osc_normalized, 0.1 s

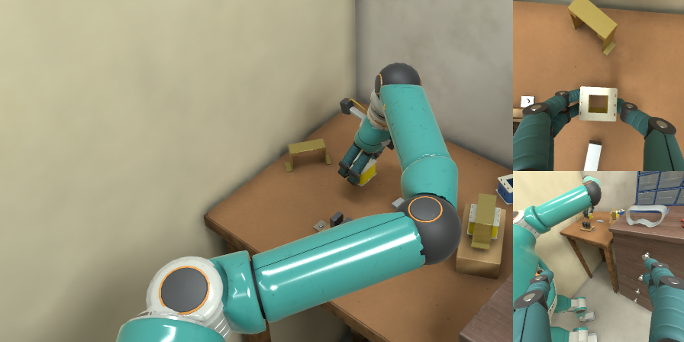R 366 -100 216, 5 89 -45, 97 -14 -18, 126, tips 0 -75 146, 12 74 147, -12 74 147. L 368 659 53, -22 24 -94, 72 70 1, 40, tips 0 28 145, 12 -29 146, -12 -29 146. Base. Camera 239 -332 945, -5 75 -66, 99 -2 -10

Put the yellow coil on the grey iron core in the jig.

[0.000, 0.000, 0.000, 0.000, 0.000, 0.000, -1.00, 0.000, 0.000, 0.000, 0.000, 0.000, 0.000, 0.000, 0.000, 0.000, -0.013, -0.070, 0.064, 0.000, 0.000, 0.000, 0.59, 0.000, 0.000, 0.000, 0.000, 0.000, 0.000, 0.000, 0.000, 0.000, 0.000, 0.000, 0.000]
